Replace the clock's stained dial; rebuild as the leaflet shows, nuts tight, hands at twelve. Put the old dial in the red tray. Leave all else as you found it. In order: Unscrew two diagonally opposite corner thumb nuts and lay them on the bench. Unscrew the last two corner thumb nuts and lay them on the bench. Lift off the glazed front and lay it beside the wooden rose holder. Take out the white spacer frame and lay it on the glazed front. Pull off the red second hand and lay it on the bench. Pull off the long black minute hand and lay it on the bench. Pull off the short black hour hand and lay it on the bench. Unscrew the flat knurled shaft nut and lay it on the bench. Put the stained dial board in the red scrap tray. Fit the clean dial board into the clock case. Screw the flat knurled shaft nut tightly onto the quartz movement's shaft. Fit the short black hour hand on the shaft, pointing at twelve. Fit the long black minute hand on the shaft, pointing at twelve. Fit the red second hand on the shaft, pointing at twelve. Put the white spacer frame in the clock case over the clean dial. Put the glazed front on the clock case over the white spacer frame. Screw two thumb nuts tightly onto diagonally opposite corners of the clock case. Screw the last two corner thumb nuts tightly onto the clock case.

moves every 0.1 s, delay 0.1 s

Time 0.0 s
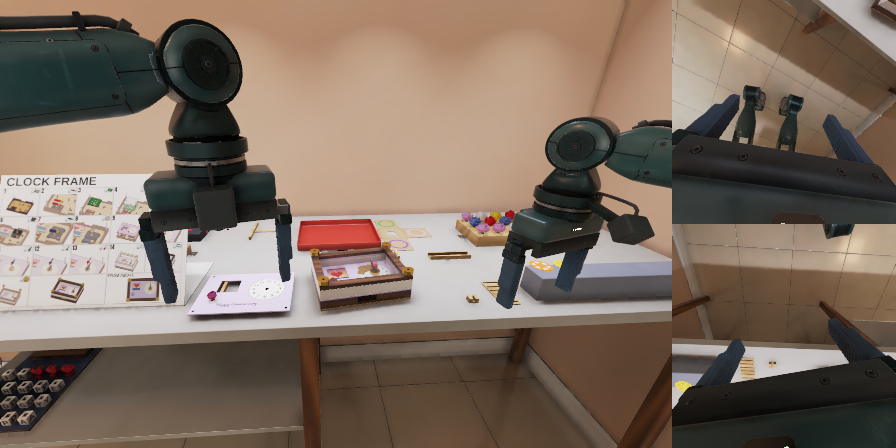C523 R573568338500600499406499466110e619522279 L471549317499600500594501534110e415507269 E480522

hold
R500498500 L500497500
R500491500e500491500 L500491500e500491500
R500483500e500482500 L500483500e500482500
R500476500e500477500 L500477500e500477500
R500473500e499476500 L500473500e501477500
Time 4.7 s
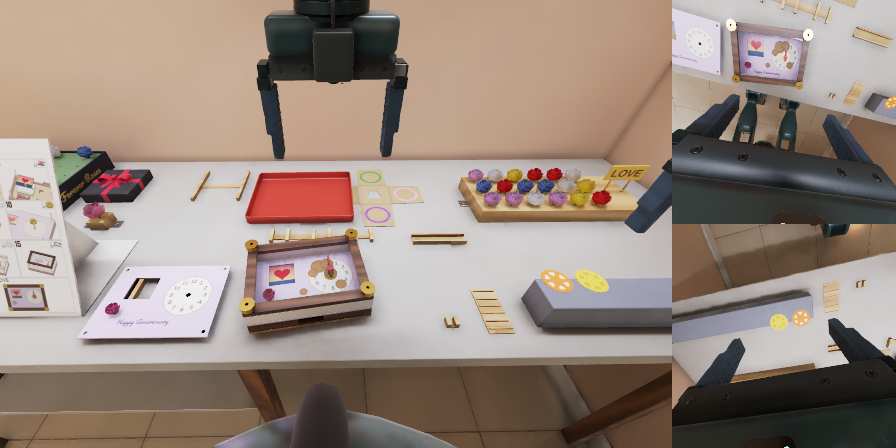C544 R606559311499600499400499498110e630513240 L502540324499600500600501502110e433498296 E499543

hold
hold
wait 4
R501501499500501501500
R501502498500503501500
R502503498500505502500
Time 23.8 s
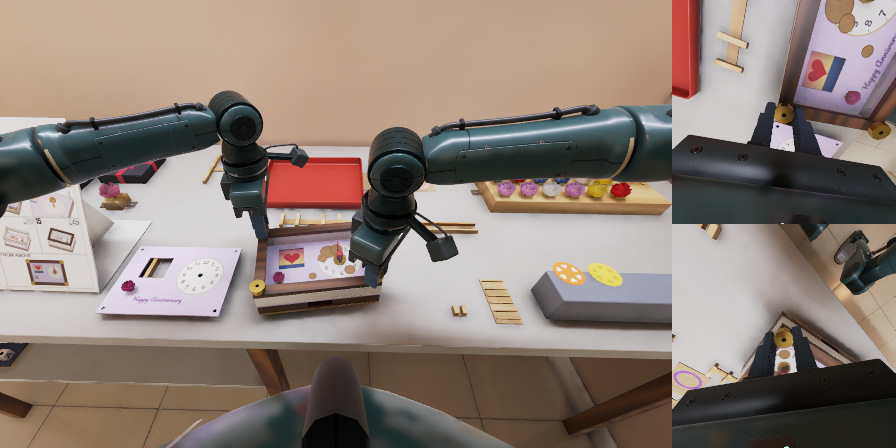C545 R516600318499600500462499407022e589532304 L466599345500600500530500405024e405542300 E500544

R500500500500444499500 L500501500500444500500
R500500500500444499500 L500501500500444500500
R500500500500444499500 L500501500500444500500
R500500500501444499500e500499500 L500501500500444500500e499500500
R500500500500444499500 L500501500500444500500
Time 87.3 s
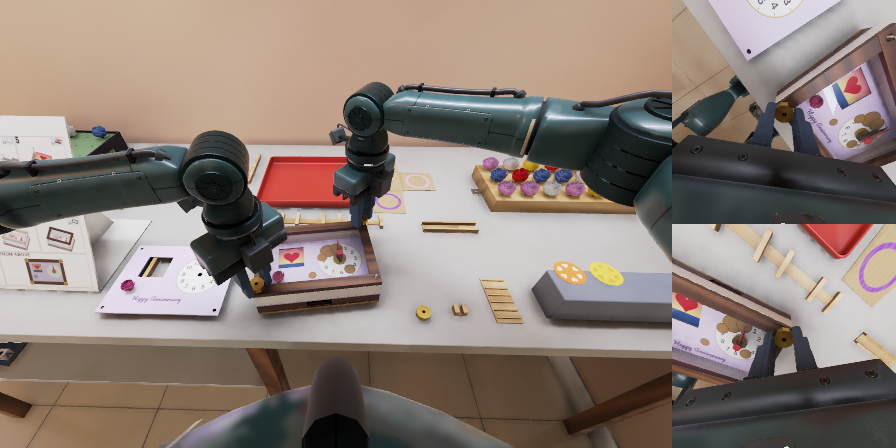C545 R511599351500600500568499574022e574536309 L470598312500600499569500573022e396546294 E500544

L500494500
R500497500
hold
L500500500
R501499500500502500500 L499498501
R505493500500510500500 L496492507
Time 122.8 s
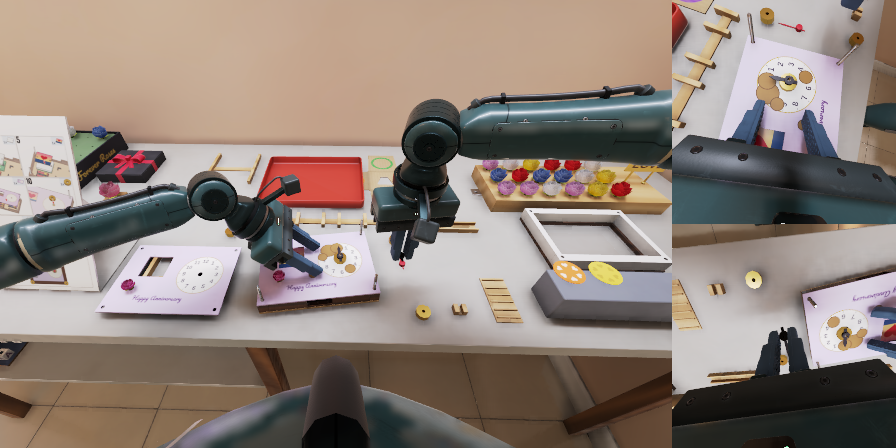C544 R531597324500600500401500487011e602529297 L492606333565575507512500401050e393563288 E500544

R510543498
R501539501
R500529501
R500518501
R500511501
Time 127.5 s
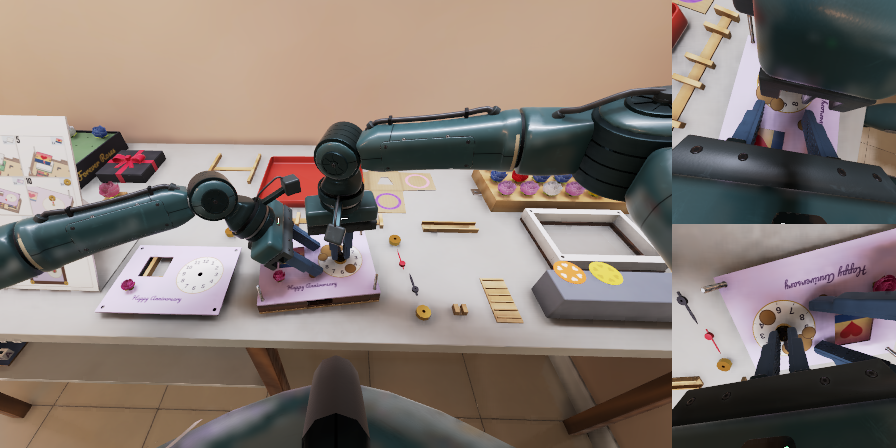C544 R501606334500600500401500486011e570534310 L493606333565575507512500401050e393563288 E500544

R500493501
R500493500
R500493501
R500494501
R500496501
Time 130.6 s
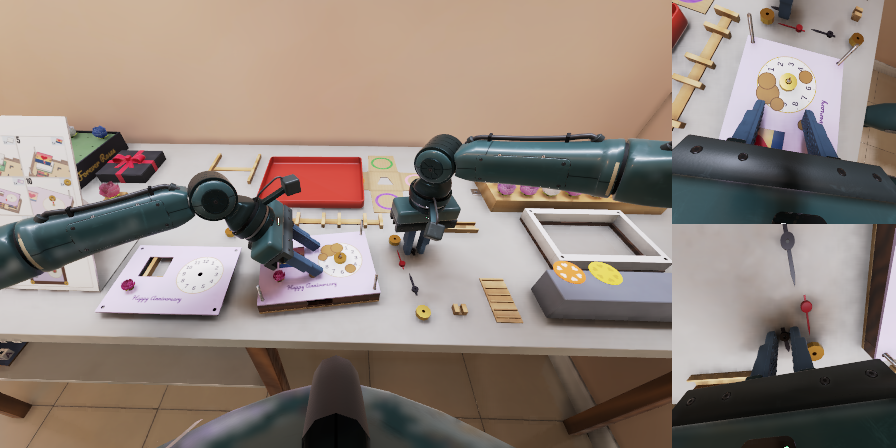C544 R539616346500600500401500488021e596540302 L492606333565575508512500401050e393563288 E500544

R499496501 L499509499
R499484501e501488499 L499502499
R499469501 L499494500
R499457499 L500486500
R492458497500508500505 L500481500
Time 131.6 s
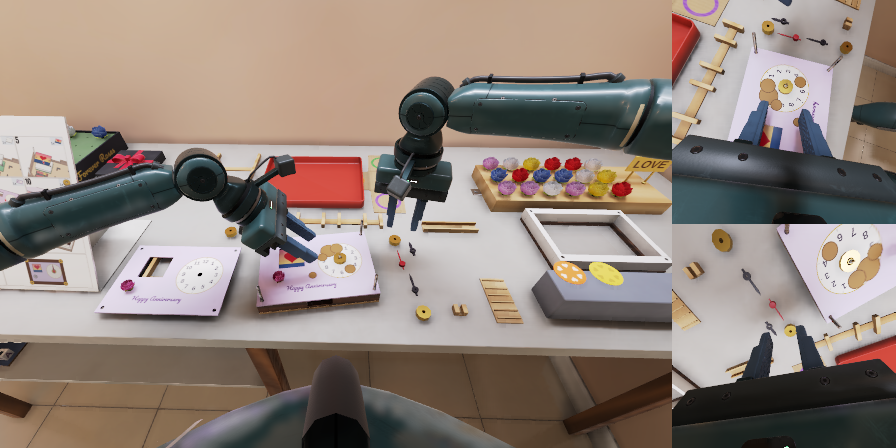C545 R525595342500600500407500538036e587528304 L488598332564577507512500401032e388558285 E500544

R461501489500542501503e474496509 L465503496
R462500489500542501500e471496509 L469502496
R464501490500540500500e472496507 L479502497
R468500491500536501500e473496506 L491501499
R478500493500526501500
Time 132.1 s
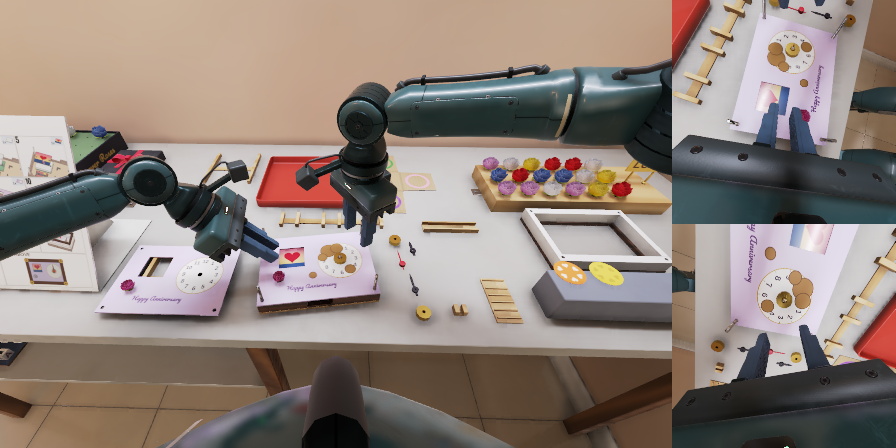C545 R505595335500600500458500591039e573525308 L473599330564576507512500401016e381557276 E500544

R490500497 L500500500
R498501499500503500500
hold
hold
R500512500500505500500 L501507501
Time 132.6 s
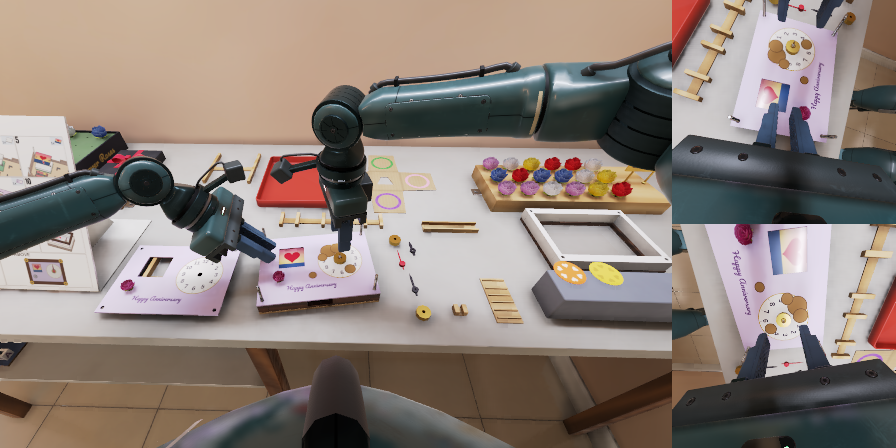C545 R501595334500600500474500597039e570525308 L473599330564576507512500401016e381557276 E500544

R500523501500510500497 L501514501
R500528501500511500500 L501517500
R500527500500508500497 L500516500
R500521500500504500500 L500513500
R500513500 L500510500
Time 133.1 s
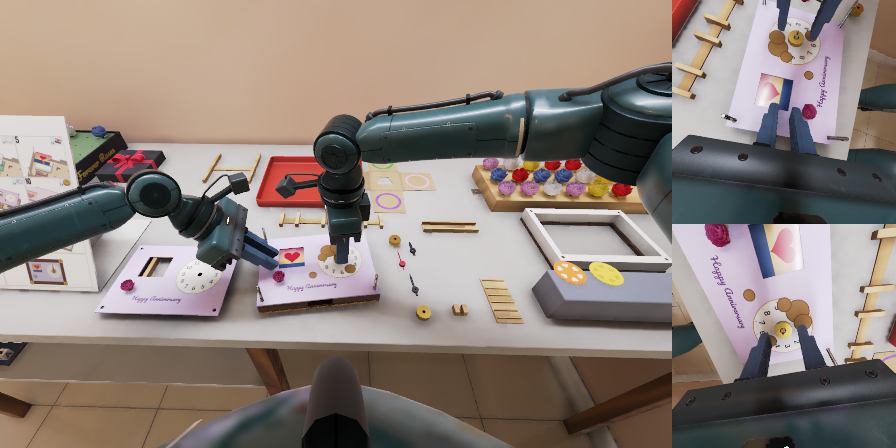C545 R501606334500600500487500599035e569531310 L473605331564576507512500401016e382559276 E500544

R500506500
L500505499500500501500
hold
R500501501500500500465
hold
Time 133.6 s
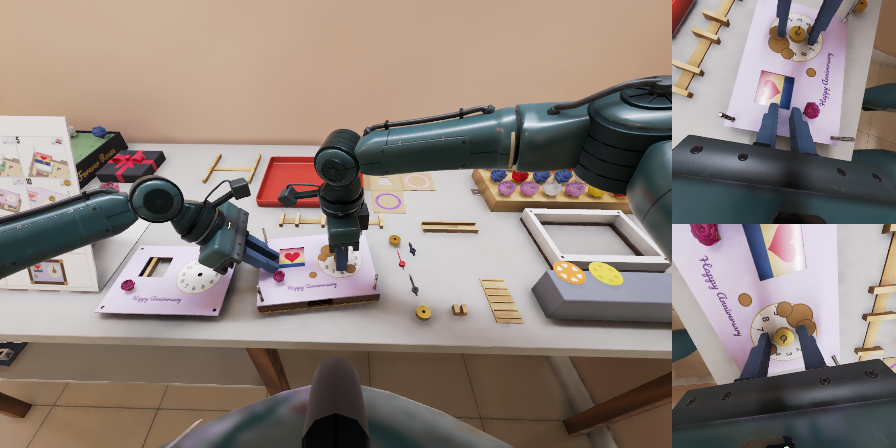C544 R501609334500600500489500599035e569533310 L473606331564576508512500401016e382560276 E500544

hold
hold
hold
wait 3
R500501501501485500500e500499500
R500501501501471500500
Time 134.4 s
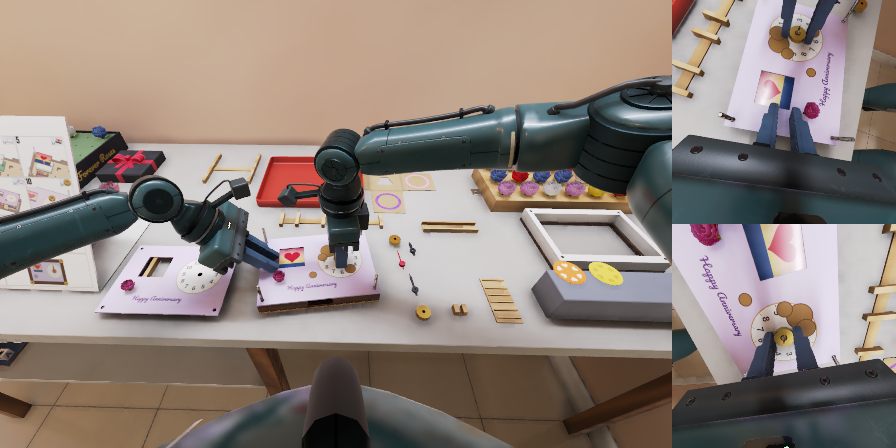C544 R501609334500600499487501599024e569532310 L473606331564576508512500401016e382560276 E500544

R500501501500472500500
R500501501500481500500
R500501501500490500500
hold
hold
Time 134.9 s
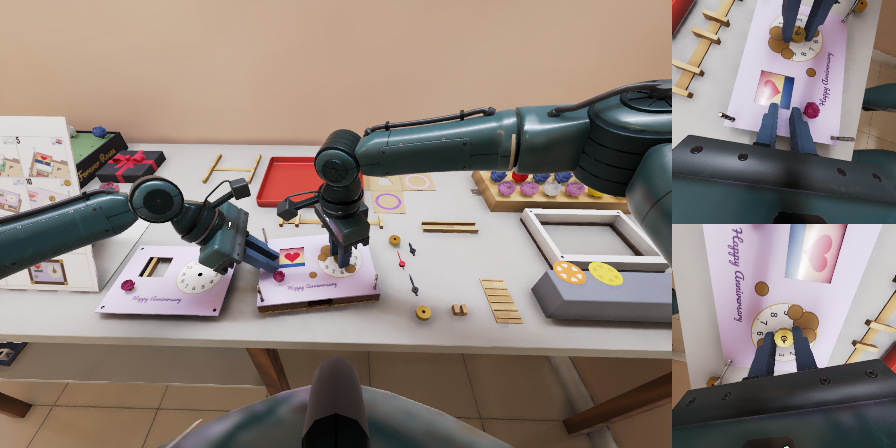C544 R501609334500600500453500588022e569533310 L473606331564576508512500401016e382560276 E500544

R501501501500485500500e499498500
R501501501500471499500
R500501501500472499500
R500501501500481500500
R500501501500490500500
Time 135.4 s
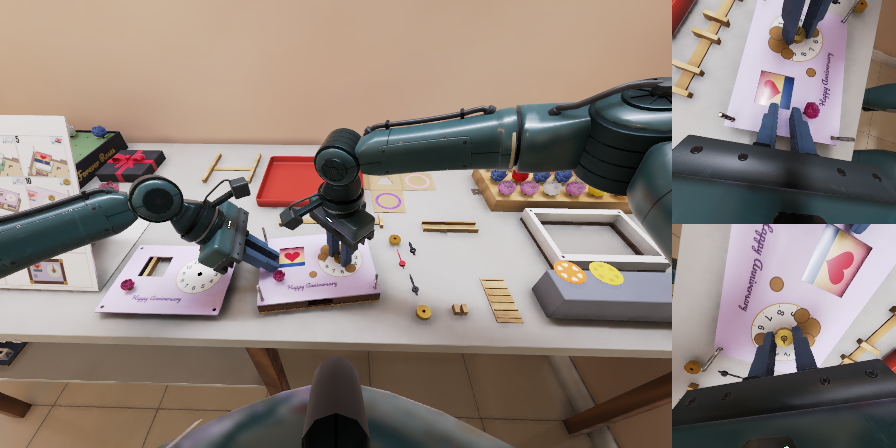C544 R501609334500600500427500568022e569533310 L473606331564576508512500401016e382560276 E500544

hold
hold
R500501501500477500500
R500501501500455500500e501502500
R500501501500446499500
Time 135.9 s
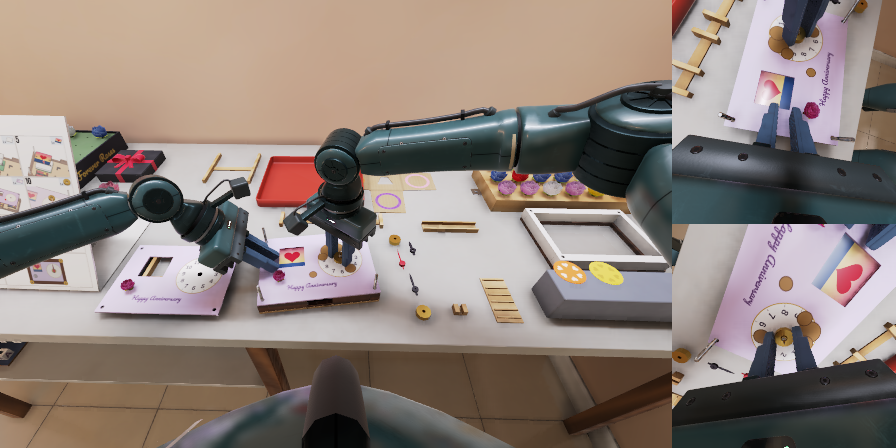C544 R501609334500600500411500545022e570534310 L473606331564576508512500401016e382560276 E500544

R500501501500446499500
R500501501500446499500e500501500
R500501501500446500500
R500501501500446500500
R500501501500446499500e500502500
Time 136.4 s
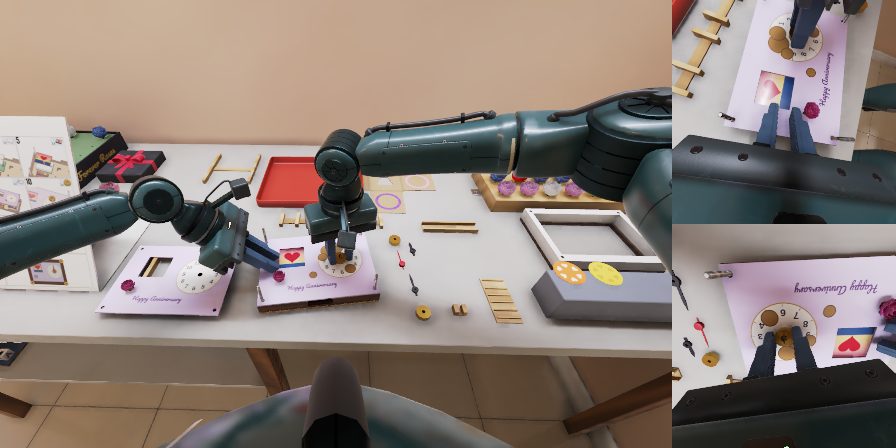C544 R501609334500600500413500450022e570536310 L473606331564576508512500401016e382560276 E500544

R500501501500446499500
R500501501500446499500
R500501501500446500500e500500500
R500501501501446500500
R500501500501446499500
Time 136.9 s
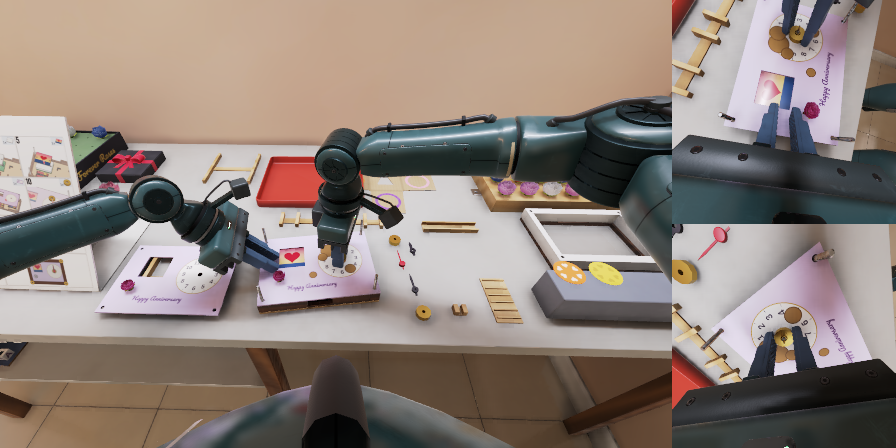C544 R501609334500600499495499400022e570536310 L473606331564576508512500401016e382560276 E500544

R500501500500446499500
R500501500500445499500e500501500
R500501501500446500500
R500501501500446500500
R500501501500446499500e499499500
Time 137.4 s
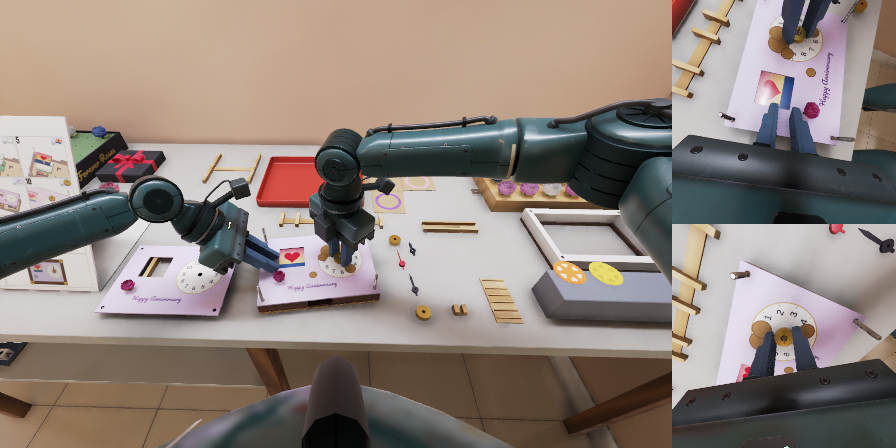C544 R501609334500600500581500442022e571538310 L473606331564576508512500401016e382560276 E500544

R500501500501446499500
R500501500500446500500
R500501500500446500500
R500501501500445499500e499498500
R500501501500445499500
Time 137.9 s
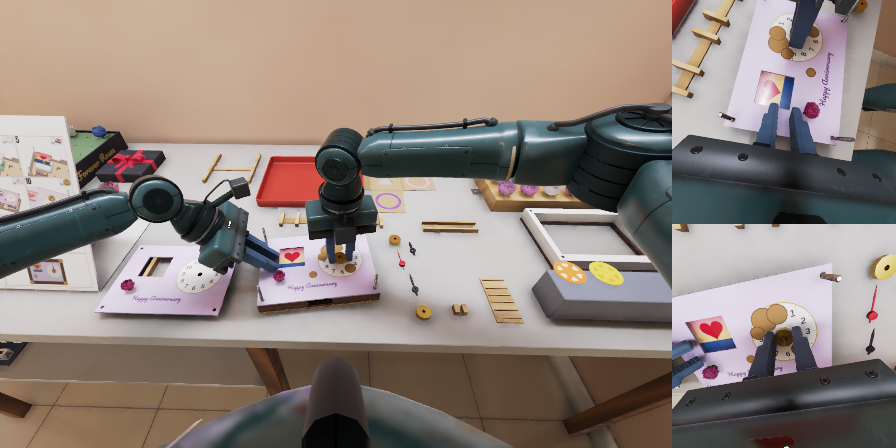C544 R501609334500600500596500527022e571539310 L473606331564576508512500401016e382560276 E500544

R500501501500448499500
R501501501500461500500
R501501501500475500510
R500501500500487499508
R500501500
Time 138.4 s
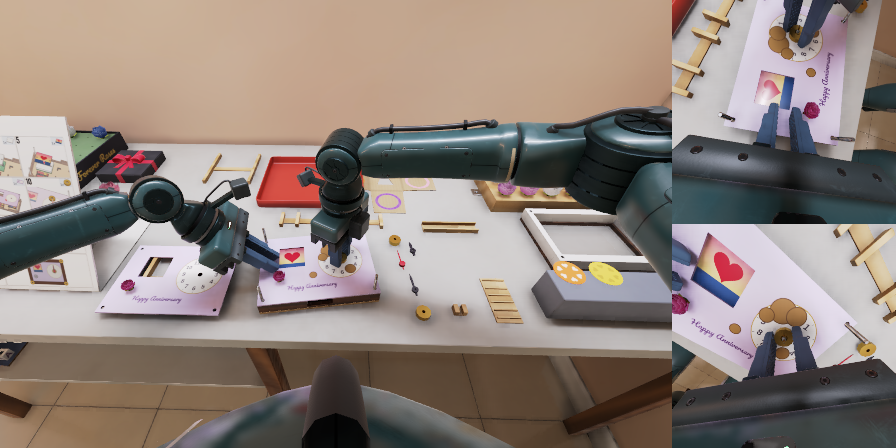C544 R501609334499600500548501588022e571539310 L473606331564576508512500401016e382560276 E500544

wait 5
R500500500
hold
hold
R500500500500523501500e500496500
R500500500501546501500
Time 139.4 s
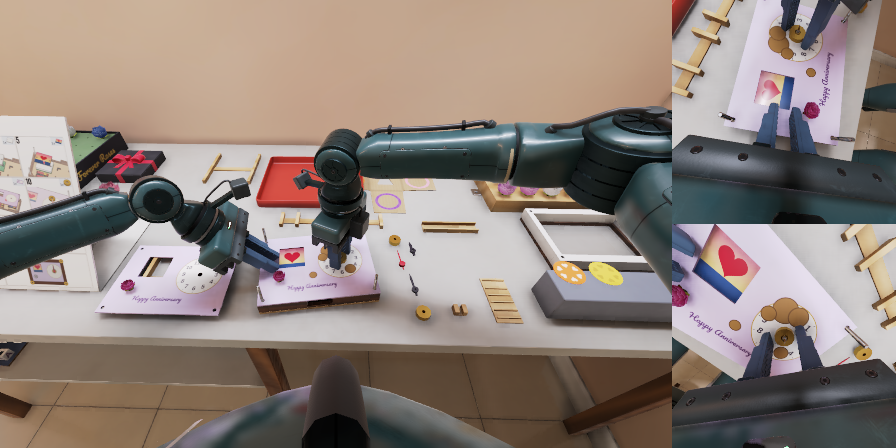C544 R501609334500600500548500588030e571539310 L473606331564576508512500401016e382560276 E500544

R500500500500555500500
R499500500500556500500
R499500500500556500500e499498500
R500501500500555501500
R500500501500556501500e500497500
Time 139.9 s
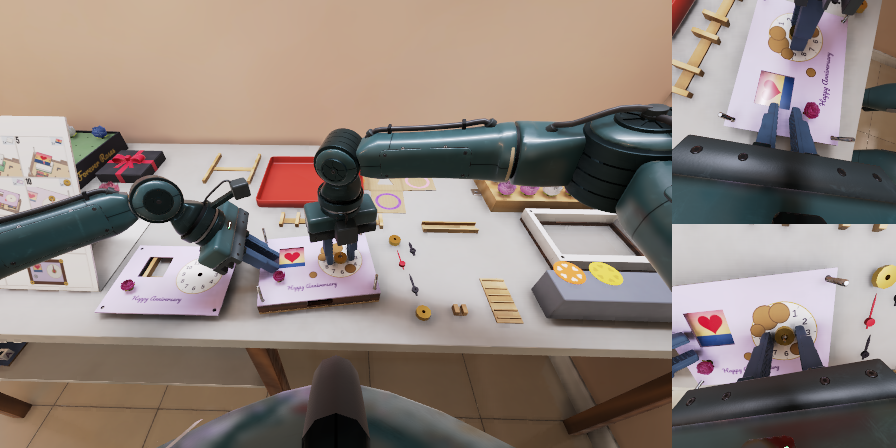C544 R501609334500600500600500506030e571538310 L473606331564576508512500401016e382560276 E500544

R500500501500556500500
R500500501500556500500
R500501500500556500500e499497500
R500501500500556500500
R500500500500555500500
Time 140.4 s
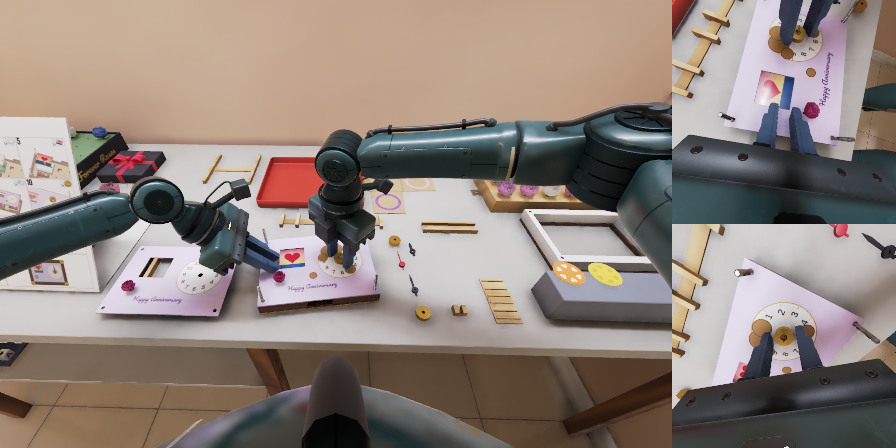C544 R501609334500600500564500423030e570538310 L473606331564576508512500401016e382560276 E500544

R500500501500556501500e499496500
R500500501501556501500
R500500500500556500500
R500500500500556500500
R500501500500556501500e500498500
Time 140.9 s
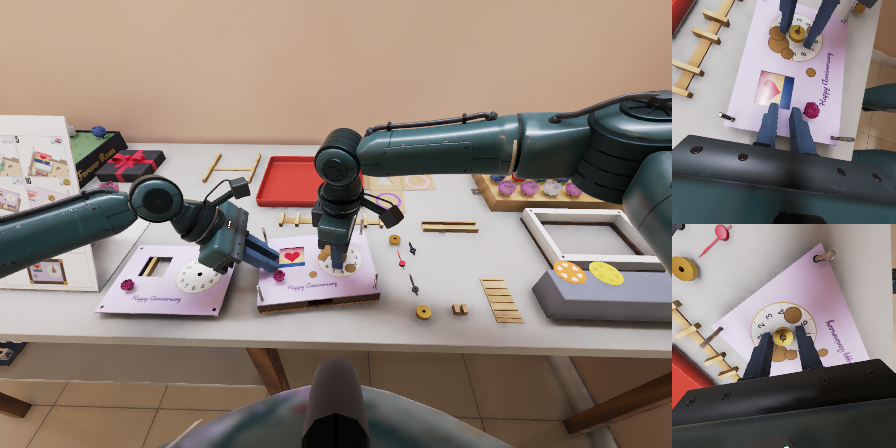C544 R501608334500600500458500409030e570536310 L473606331564576508512500401016e382560276 E500544

R500501500500555501500
R500500501500556500500e498496500
R500500501500556500500
R500500500500556501500
R500500500500556501500e499496500
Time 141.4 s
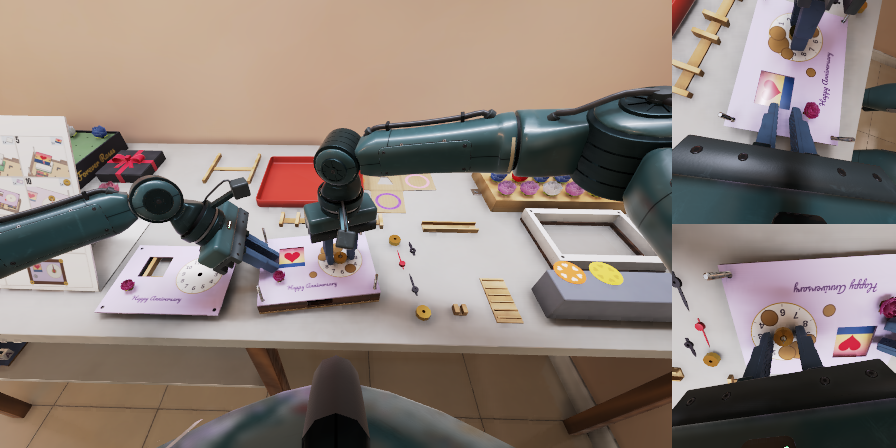C544 R501609334500600500402500479030e570535310 L473606331564576508512500401016e382560276 E500544

R499500500500556501500
R499500500500555500500
R500501500500555500500e498497500
R500501501500553501500
R500500501500541501500
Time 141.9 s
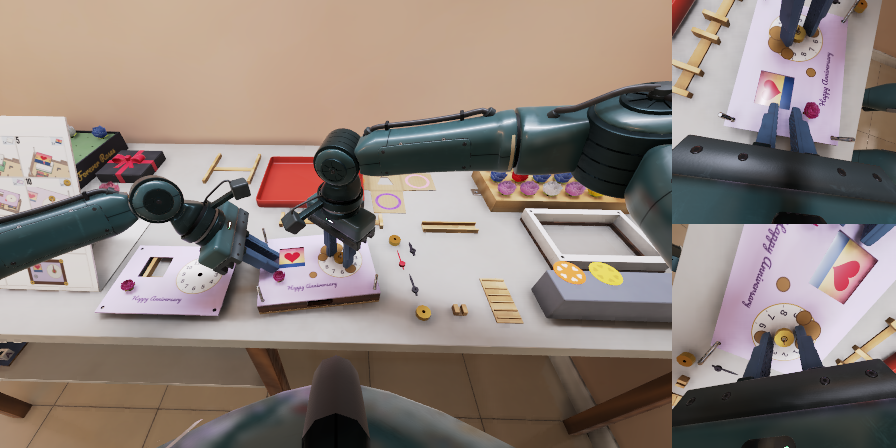C544 R501609334500600500431500573030e569533310 L473606331564576508512500401016e382560276 E500544

R500500500500526500500e498496500
R500500500500513500500
hold
hold
R500501500500499500470
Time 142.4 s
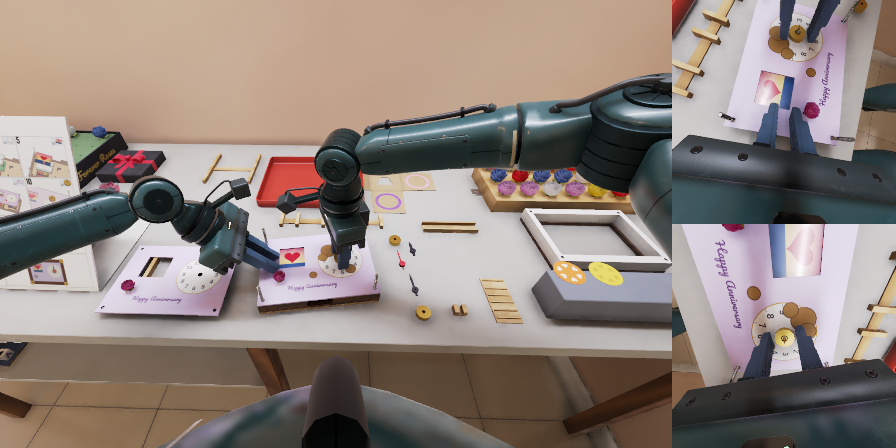C544 R501609334500600500469500595030e569532310 L473606331564576508512500401016e382560276 E500544

hold
hold
hold
R500500501
hold
hold
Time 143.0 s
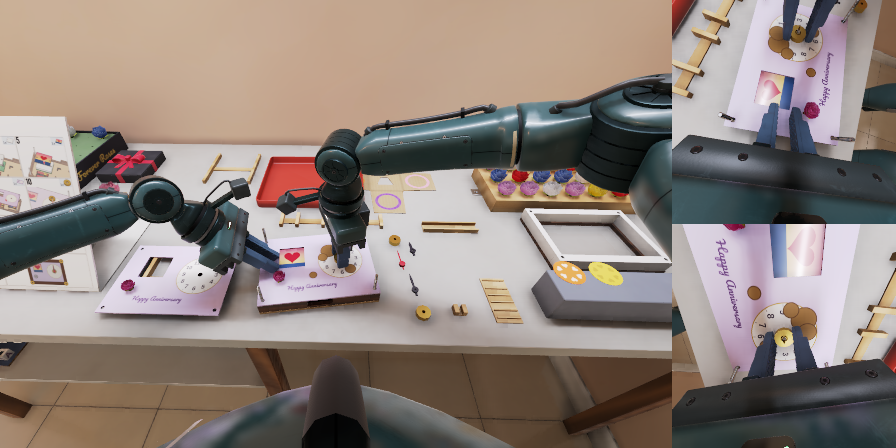C544 R501609334500600500469500595022e569532310 L473606331564576508512500401016e382560276 E500544

hold
R500500500500477499500
R500500500500454499500
R500500500500445500500e501501500
R500500500500445500500
R500500501500445499500
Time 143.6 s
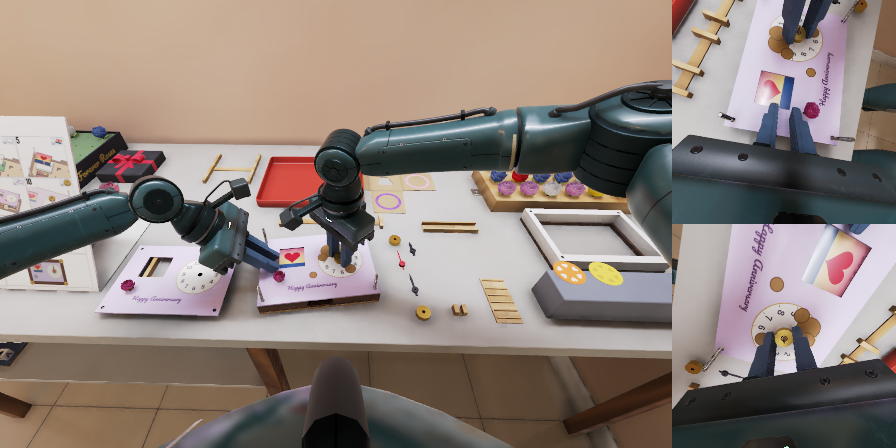C544 R501609334500600500419500558022e570533310 L473606331564576508512500401016e382560276 E500544

R500500501500444499500
R500500501500444499500e500501500
R500500501500444499500
R500500501500444499500
R500500501500444500500e501502500
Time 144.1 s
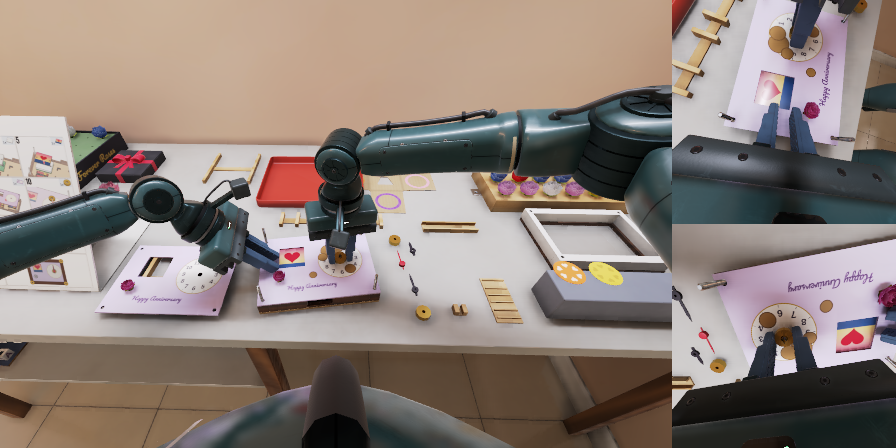C544 R501609334500600500408500460022e570536310 L473606331564576508512500401016e382560276 E500544

R500500501500444500500
R500500501501444500500
R499500501501444499500e500502500
R499500500501444499500
R499500500500444499500e499499500
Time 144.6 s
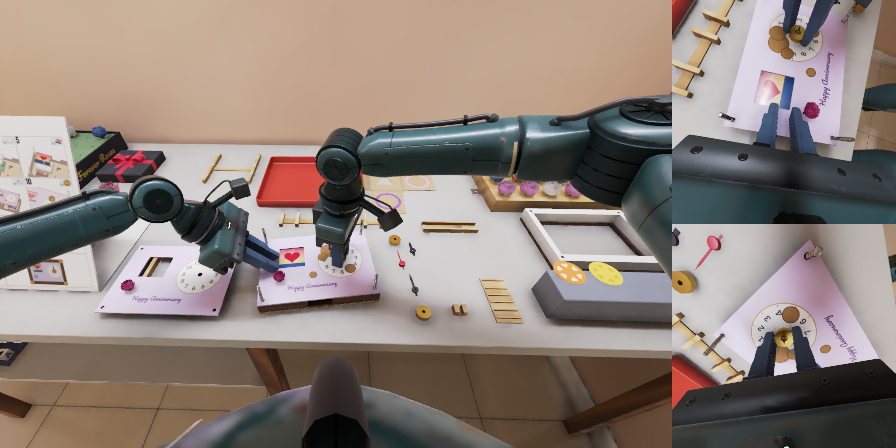C544 R501608334500600500487500401022e570537310 L473606331564576508512500401016e382560276 E500544

R500501500500444500500
R500501500500444500500
R500500500500444500500e501502500
R500500500500444499500
R500500500500444499500e500501500
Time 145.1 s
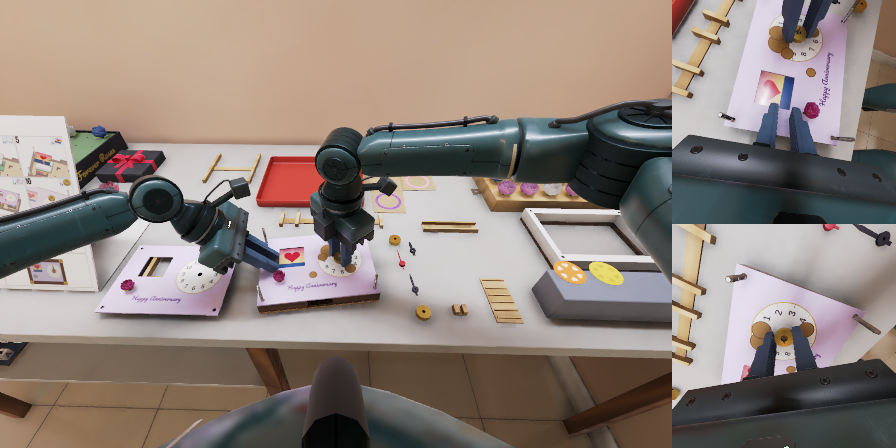C545 R501608334500600500579500438022e571538310 L473606331564576508512500401016e382560276 E500544

R500500500500445499500
R500500500500444500500e500499500
R500501500500444500500
R500500500500444499500
R500500500500444499500e500500500
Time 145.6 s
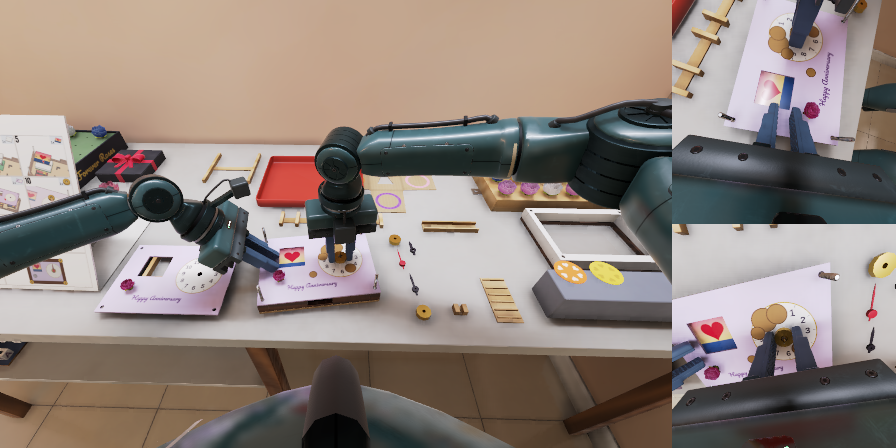C544 R501608334500600500597500526022e571538310 L473606331564576508512500401016e382560276 E500544

R500500500500447499500
R500500500500460500500
R500501500499474500510
R500500500500487499508
R500500500
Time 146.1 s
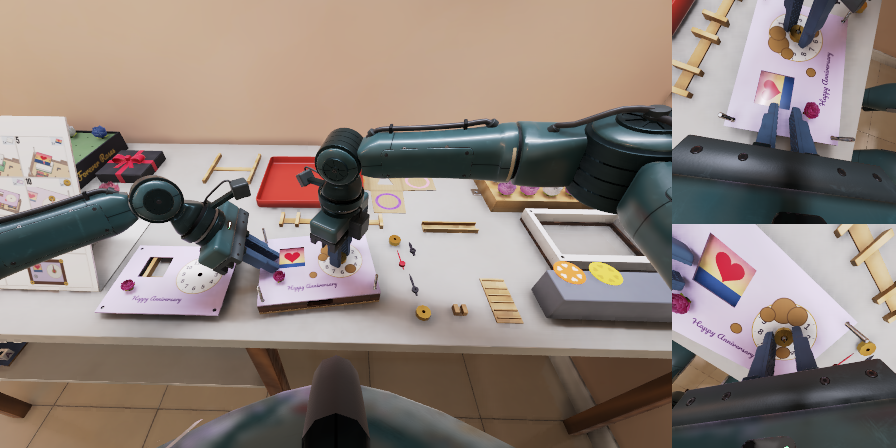C544 R501608334500600500548500588026e571539310 L473606331564576508512500401016e382560276 E500544

R500500501500500500500
hold
hold
hold
R500501500500523500500e499496500
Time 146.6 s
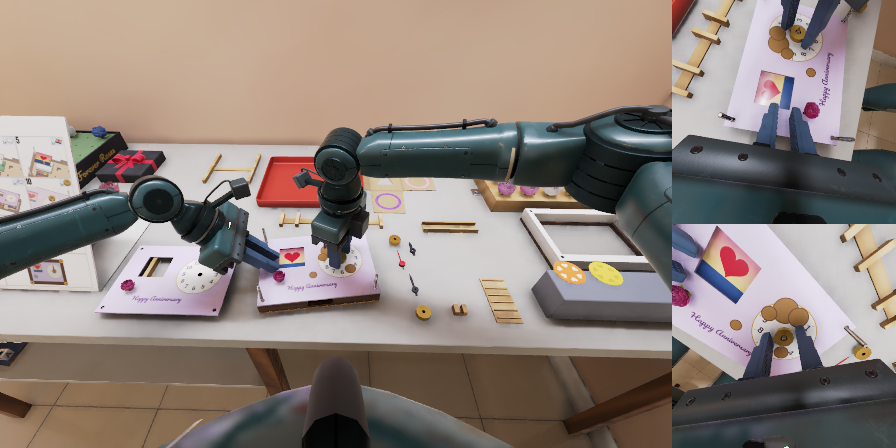C544 R501608334500600500545500589030e571539310 L473606331564576508512500401016e382560276 E500544

R500501500500546500500
R500500500500555501500
R500500501500555501500
R500500501500556500500e499497500
R500500500500556500500
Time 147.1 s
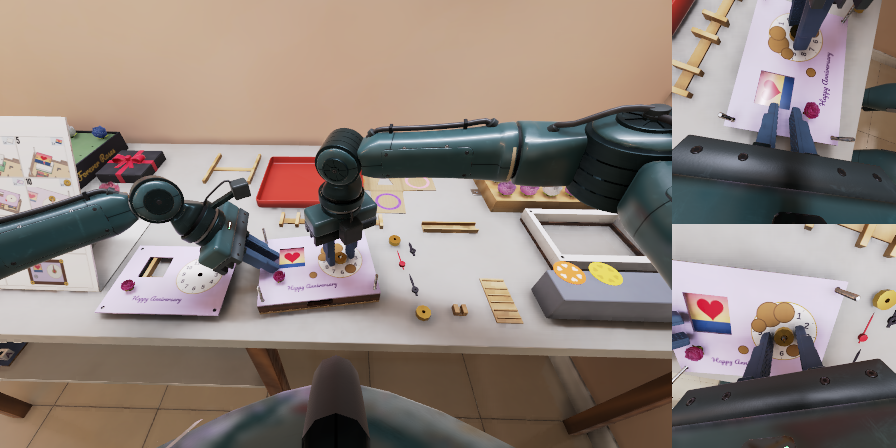C544 R501609334500600500596500526030e571538310 L473606331564576508512500401016e382560276 E500544

R500500500500556500500
R500501501500556500500e499498500
R500500501500556500500
R500500500501556500500
R500500500500556501500e500497500
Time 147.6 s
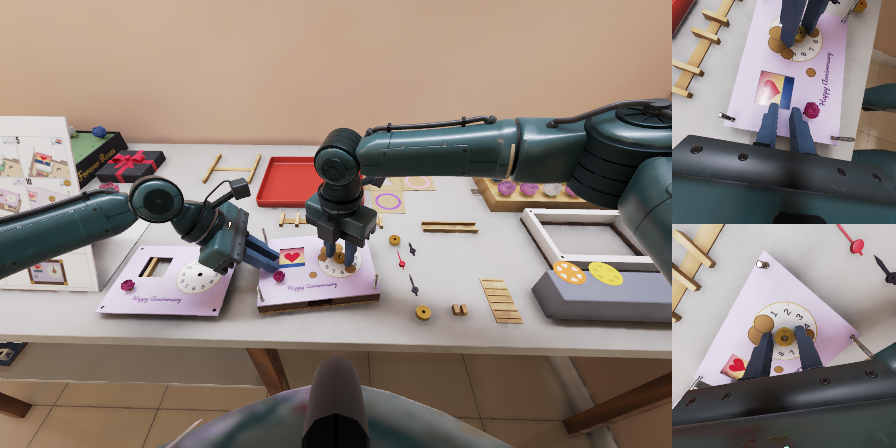C544 R501608334500600500572500431030e571538310 L473606331564576508512500401016e382560276 E500544

R500500500500556501500
R500500501500555500500
R500501500500556500500e499498500
R499501500500556501500
R500500500500556501500
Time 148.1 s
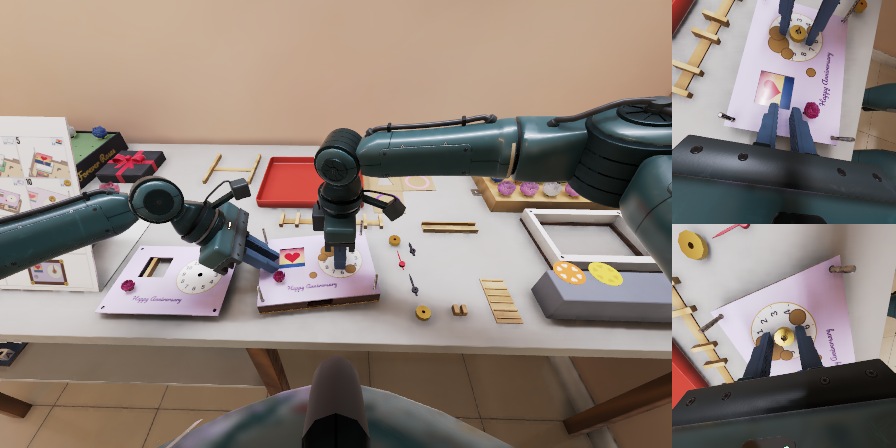C544 R501609334500600500477500403030e570536310 L473606331564576508512500401016e382560276 E500544

R500500500500555500500e498496500
R500500501500555500500
R500500501500556500500
R500500500500556501500e500498500
R500501500500556501500
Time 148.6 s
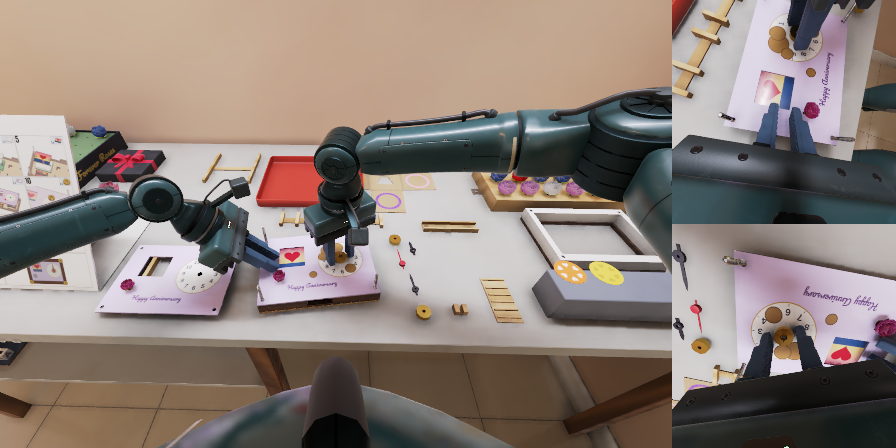C544 R501608334500600500405500469030e570535310 L473606331564576508512500401016e382560276 E500544

R500500501500556501500e499496500
R500501501500556501500
R500500500500556500500e498495500
R500501500500555500500
R499500501500553500500
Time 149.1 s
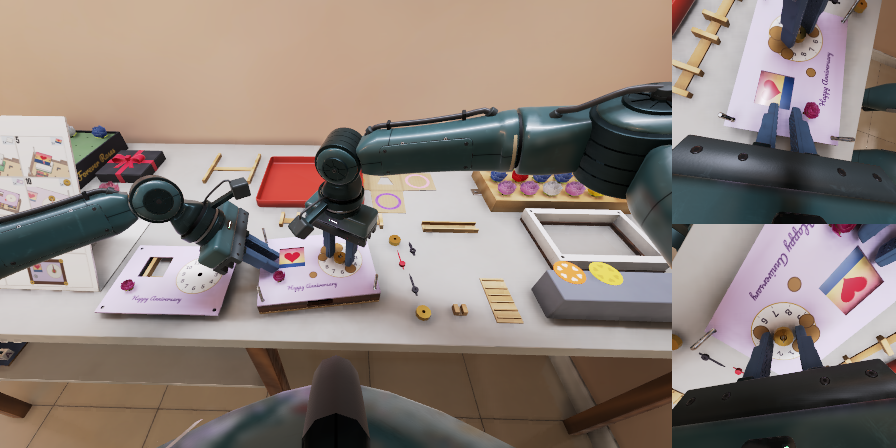C544 R501609334500600500425500566030e569533310 L473606331564576508512500401016e382560276 E500544

R499500500500541501500e498496500
R500500500500526501500
R500500500500512500500
hold
hold
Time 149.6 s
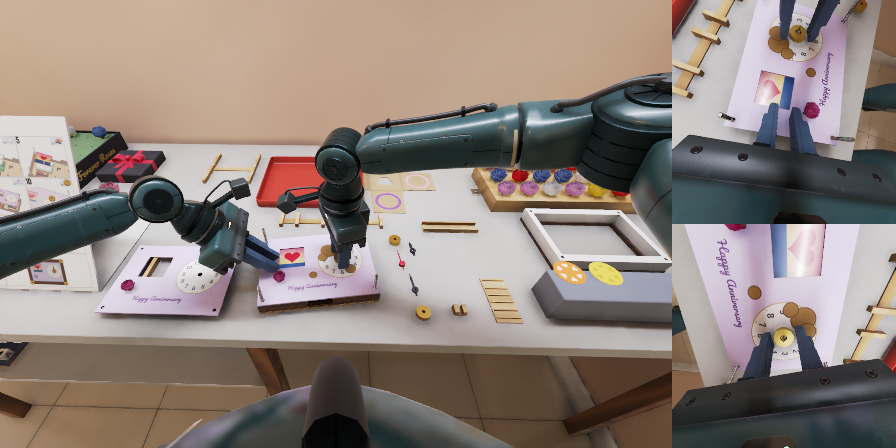C544 R501608334500600500469500595030e569532310 L473606331564576508512500401016e382560276 E500544

R500500501500500500470
hold
hold
hold
hold
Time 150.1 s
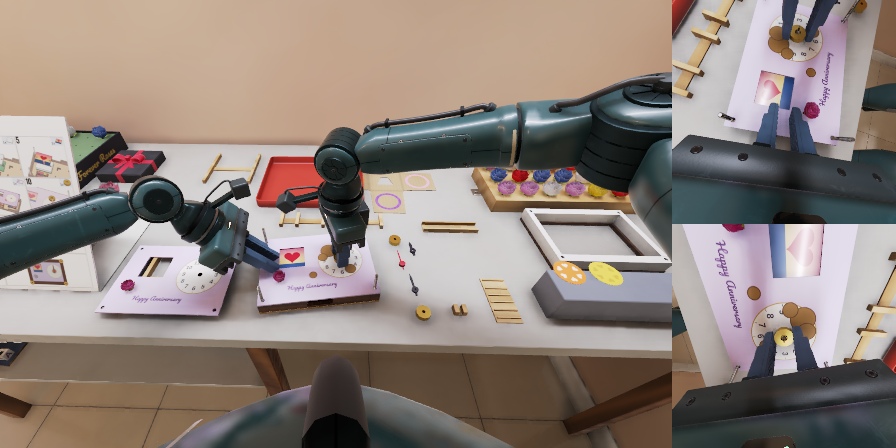C544 R501608334500600500469500595023e569532310 L473606331564576508512500401016e382560276 E500544

hold
R500501500500477500500
R500501500500454500500
R500501500500445499500e501503500
R500501500500444499500
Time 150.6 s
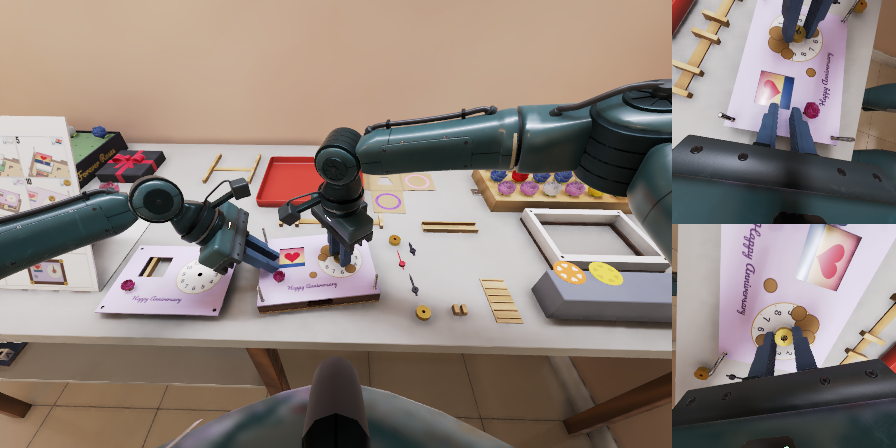C544 R501608334500600500425500566022e569533310 L473606331564576508512500401016e382560276 E500544

R500501500500444499500
R500501501500444500500e501502500
R500501501500444499500
R500501501500444499500
R500501501500445499500e501503500
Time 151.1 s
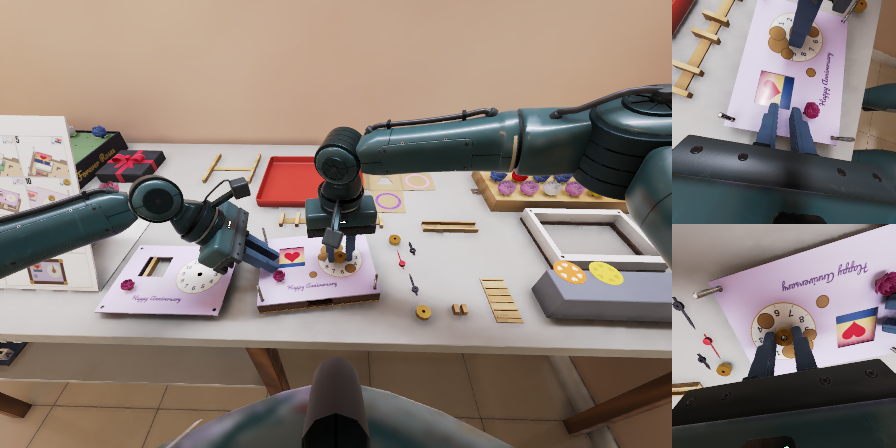C544 R501608334500600500402500479022e570534310 L473606331564576508512500401016e382560276 E500544

R500501500500445500500
R500501500500444499500e500501500
R500501501500444499500
R500501501500444499500
R500501500500444500500e501502500
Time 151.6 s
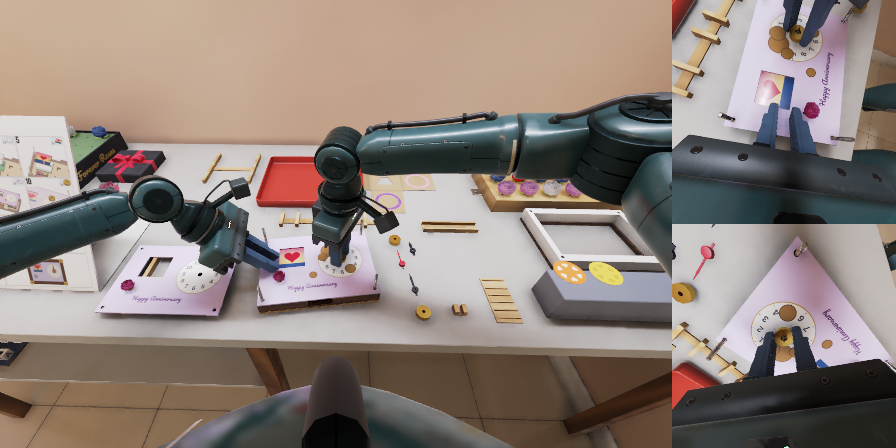C544 R501608334500600499467499406022e570536310 L473606331564576508512500401016e382560276 E500544

R500501500500444500500
R500501500501444499500e500500500
R500501501501444499500
R500501501500444499500
R500501501500444500500e500500500
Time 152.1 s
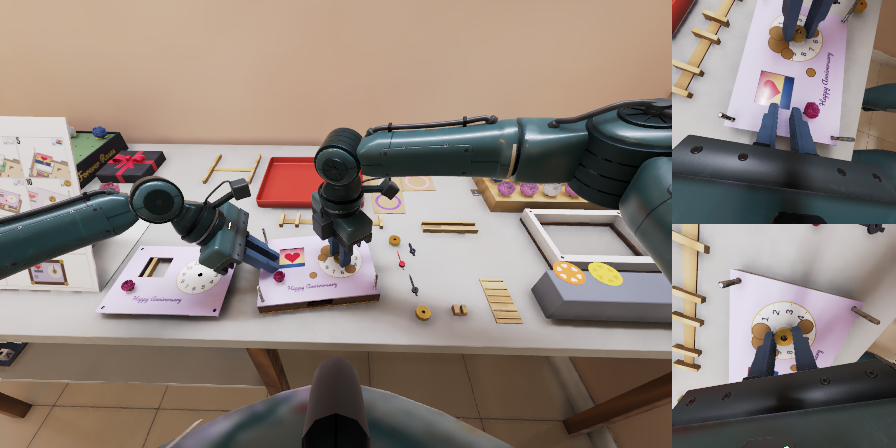C544 R501608334500600500564500423022e571537310 L473606331564576508512500401016e382560276 E500544

R500501500500444500500
R500501500500444499500
R500501500500444499500e500501500
R500501500500445500500
R500501500500444500500
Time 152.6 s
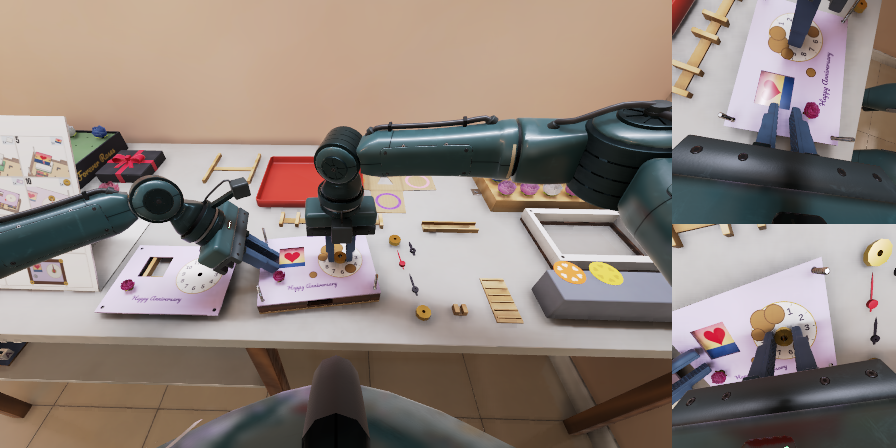C544 R501608334500600500599500516022e571538310 L473606331564576508512500401016e382560276 E500544

R500501500500444499500e499499500
R500501500500447499500
R500501501500459500500
R500501501500474500510
R500501501500488500508
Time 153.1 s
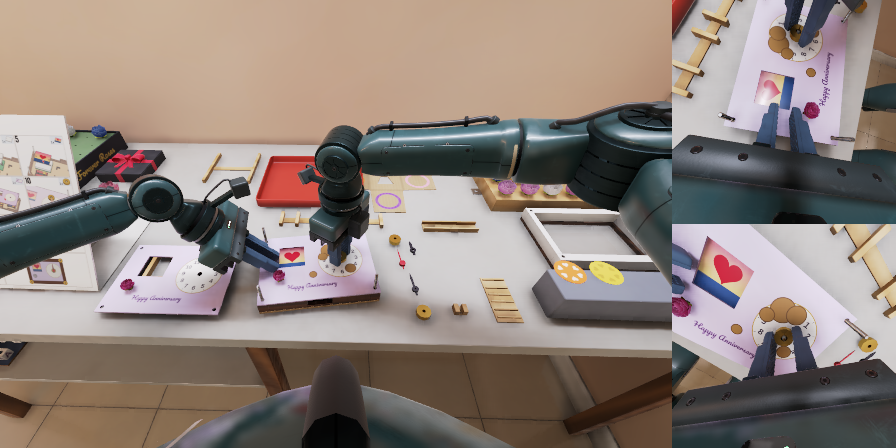C544 R501608334499600500551500586022e571538310 L473606331564576508512500401016e382560276 E500544

R500501500500496500500
R500500500
hold
hold
R500500501500523500500
R500500501500546500500e499496500
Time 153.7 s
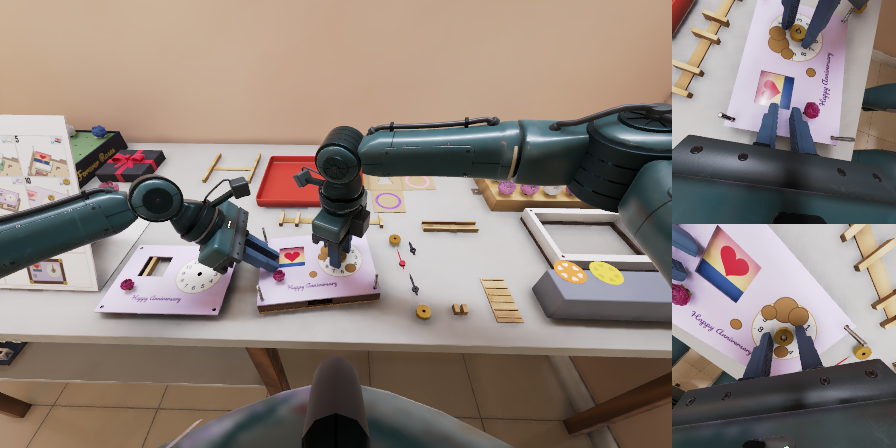C544 R501608334500600500548500588030e571539310 L473606331564576508512500401016e382560276 E500544

R499501500500555500500
R499500500500556500500
R500500500500556500500e499497500
R501500501500556500500
R500500501501556501500
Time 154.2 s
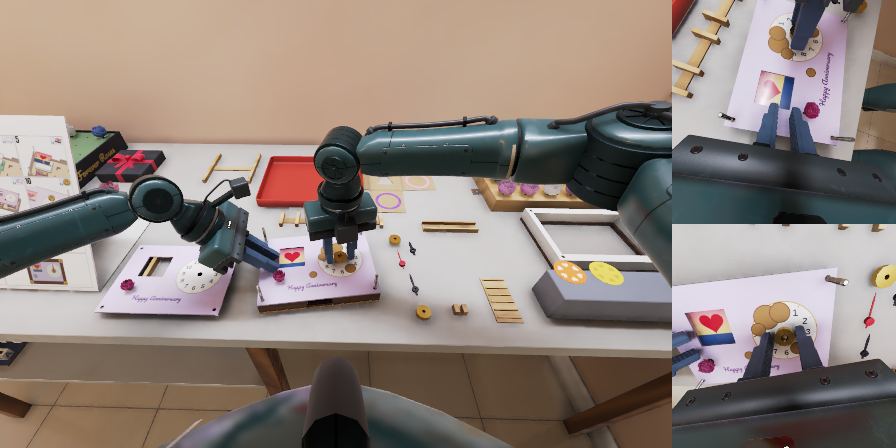C544 R501608334500600500599500516030e571538310 L473606331564576508512500401016e382560276 E500544

R500501500500556501500
R500501500500556500500e499497500
R500500501500556500500
R499500501500556500500
R500501500500556501500e500499500
